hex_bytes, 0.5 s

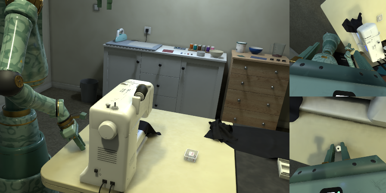R -225 660 1106, 50 86 8, 19 -1 -98, 19. L -187 73 1402, 0 100 0, 50 0 -87, 110. Camera 679, 3 34 94, 100 -8 0

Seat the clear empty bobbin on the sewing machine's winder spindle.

8067ED803800800800E5C800800800800800800000
